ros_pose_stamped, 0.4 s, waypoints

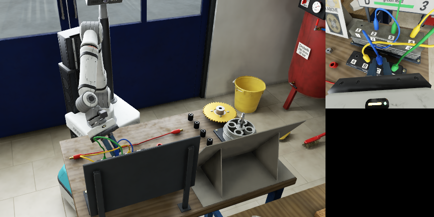R 553 -245 97, 74 4 -67, 6 -100 1, 15. Base. Camera 1393 -790 1030, -59 55 -59, 67 74 3
pose: {position: {x: 0.5527, y: -0.2451, z: 0.0971}, orientation: {x: -0.913, y: -0.029, z: -0.406, w: 0.007}}
gripper: {position: 0.0153}
base: {forward: 0.0000, left: 0.0000, turn_left: 0.000}

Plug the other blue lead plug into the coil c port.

pose: {position: {x: 0.5549, y: -0.2440, z: 0.0821}, orientation: {x: -0.913, y: -0.029, z: -0.406, w: 0.008}}
gripper: {position: 0.0003}
base: {forward: 0.0002, left: 0.0000, turn_left: 0.000}
